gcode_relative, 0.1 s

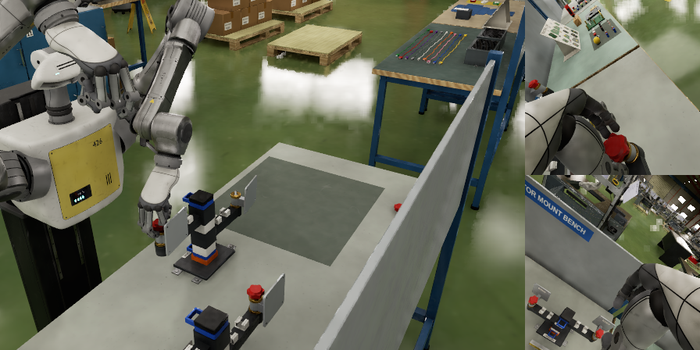R 564 -278 624, 0 -1 -100, 100 0 0, 22, tips 15 24 122, 17 78 123, 7 47 80, -11 43 71. L 442 -70 237, -3 17 -99, -16 97 17, 45, tips 14 -20 134, 26 -81 135, 7 -81 135, -11 -43 71. Base. Camera 1158 -797 940, -44 75 -50, 86 51 1

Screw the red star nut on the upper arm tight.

T1 G91 G1 X0.0 Y0.0 Z0.0 A0.0 B0.0 C0.0 S22.0
T2 G91 G1 X0.0 Y0.0 Z0.0 A0.0 B0.0 C0.0 S43.4
T2 M100 (thumb) -0.1 -1.8 0.0
T2 M100 (index) 0.0 2.1 0.0
T2 M100 (middle) 0.0 1.6 0.0
